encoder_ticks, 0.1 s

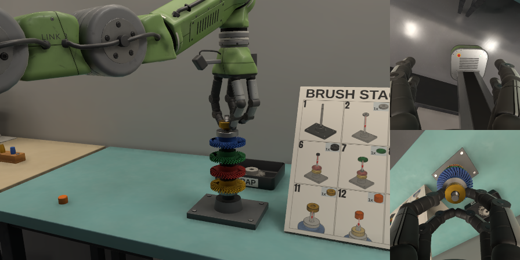R joints 39 33 46 34 118 150 44, 516 -548 204, 0 1 -100, 82 57 0, 26, tips 18 -20 146, 18 22 146, -18 5 141, -18 -5 141. L joints -4 -61 96 84 106 164 -160, 345 177 166, 0 0 -100, 0 -100 0, 126, tips 18 74 147, 18 -74 147, -18 -74 147, -18 74 147. Torso joints 738. Base. Camera -233 -551 360, 97 11 -23, 11 -99 -4
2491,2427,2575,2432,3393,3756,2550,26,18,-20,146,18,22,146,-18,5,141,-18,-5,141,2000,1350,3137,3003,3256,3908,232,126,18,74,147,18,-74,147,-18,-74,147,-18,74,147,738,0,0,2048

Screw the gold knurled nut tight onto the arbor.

2501,2412,2586,2438,3384,3768,2861,11,19,1,137,18,-10,131,-18,-8,134,-18,8,133,2000,1354,3129,3006,3258,3906,234,126,18,74,147,18,-74,147,-18,-74,147,-18,74,147,740,0,0,2048
